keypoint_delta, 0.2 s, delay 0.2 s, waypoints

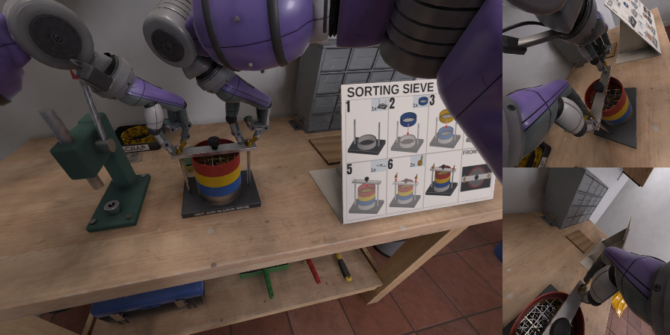R -6 215 375, 1 100 0, 92 -1 39, 10, tips 13 29 125, 15 65 125, 6 43 74, -10 40 66. L -158 216 347, 0 100 0, -63 0 -78, 8, tips 24 -31 124, 15 -65 126, 6 -44 73, -10 -41 64. Base. Head -11 39. Camera 382, 0 63 78, 100 0 0

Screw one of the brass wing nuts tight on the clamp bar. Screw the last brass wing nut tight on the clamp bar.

R500495502481500479515501519t523481498i497521499m500500500r500500500 L500499500486500475518500525t491522501i500480500m500500500r500500500 B500500500 E500500
